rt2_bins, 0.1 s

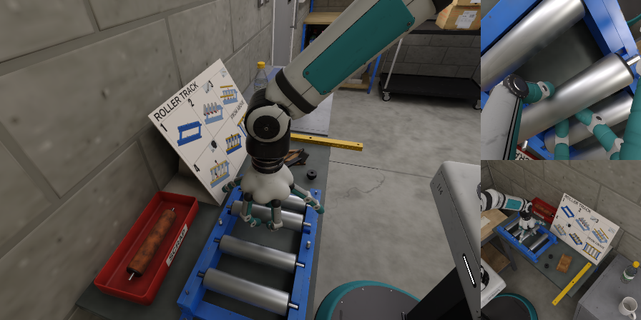R 508 85 81, -1 0 -100, -1 100 0, 35, tips 0 -26 146, 111 -36 130, 14 21 145, -14 22 146, -112 -37 129. Base. Camera 425 426 527, 29 -72 -63, -94 -34 -5

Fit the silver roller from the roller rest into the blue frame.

0 128 128 124 128 130 128 221 128 128 128 128 128 128 128 128 128 128 128 128 128 128 128 128 128 128
